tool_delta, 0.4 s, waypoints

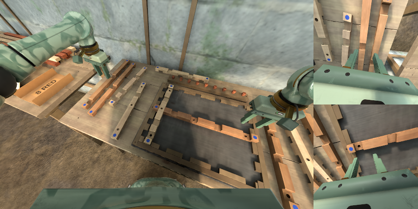R 372 374 184, -1 100 1, -93 -2 36, 43. L -276 350 447, 1 100 0, -89 0 45, 44. Base. Head 0 54. Camera 453, 0 81 59, 100 0 0

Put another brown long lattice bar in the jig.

R500395514502500499500 L500500500 B500500500 E499501
